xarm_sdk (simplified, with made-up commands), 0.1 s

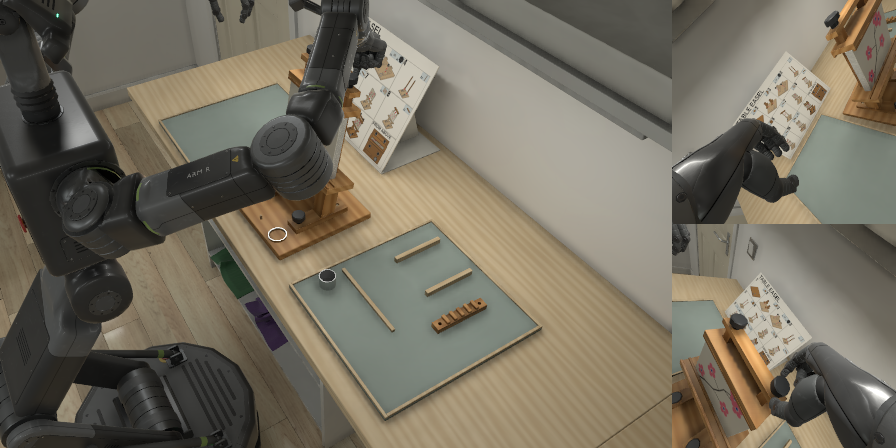R 556 -104 1232, -7 9 -99, 86 52 -1, 21, tips 16 22 124, 16 72 125, 6 45 69, -10 42 62, -22 40 55. L 497 344 1191, 0 0 -100, -87 50 0, 37, tips 15 -21 124, 21 -73 125, 4 -73 125, -12 -73 122, -27 -75 109. Base. Camera -40 -1010 1887, 37 61 -70, 85 -53 0
right.set_servo_cartesian([555.8, -103.9, 1232.0, -179.3, -6.3, 121.0])
right.set_gripper_position(189)
right.move_thumb(15.8, 22.2, 123.9)
right.move_index(16.1, 72.2, 125.5)
right.move_middle(6.2, 44.9, 68.9)
right.move_ring(-10.3, 42.4, 61.7)
right.move_little(-21.6, 40.2, 55.5)
left.set_servo_cartesian([497.2, 344.2, 1190.5, 180.0, 0.1, -120.1])
left.set_gripper_position(326)
left.move_thumb(15.0, -21.1, 124.3)
left.move_index(21.0, -72.9, 125.4)
left.move_middle(3.7, -72.8, 125.4)
left.move_ring(-12.0, -73.4, 121.8)
left.move_little(-27.2, -75.2, 109.5)
base.move(0.0, 0.0, 0.0)

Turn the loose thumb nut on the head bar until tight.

right.set_servo_cartesian([555.8, -104.4, 1231.9, -179.3, -6.3, 121.0])
right.set_gripper_position(125)
right.move_thumb(-1.6, 28.4, 123.8)
right.move_index(32.1, 66.0, 125.4)
right.move_middle(6.2, 44.9, 68.1)
right.move_ring(-10.4, 42.3, 61.4)
right.move_little(-21.6, 40.3, 54.9)
left.set_servo_cartesian([497.1, 343.9, 1190.6, 180.0, 0.2, -120.1])
left.set_gripper_position(328)
left.move_thumb(14.9, -21.2, 124.3)
left.move_index(21.0, -72.3, 125.4)
left.move_ring(-11.9, -73.8, 121.9)
left.move_little(-27.6, -75.0, 109.4)
base.move(-0.2, 0.1, 0.0)
